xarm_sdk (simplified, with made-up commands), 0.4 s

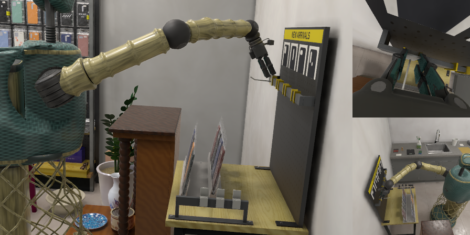R 1066 -121 530, 47 -17 -87, -34 -94 -1, 29. Base. Camera 96 -1779 717, 28 93 -23, 96 -28 5
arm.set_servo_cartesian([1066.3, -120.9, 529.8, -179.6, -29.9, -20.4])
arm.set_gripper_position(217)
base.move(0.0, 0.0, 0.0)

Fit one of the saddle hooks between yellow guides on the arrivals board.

arm.set_servo_cartesian([1065.7, -121.0, 530.4, -179.6, -29.9, -20.4])
arm.set_gripper_position(325)
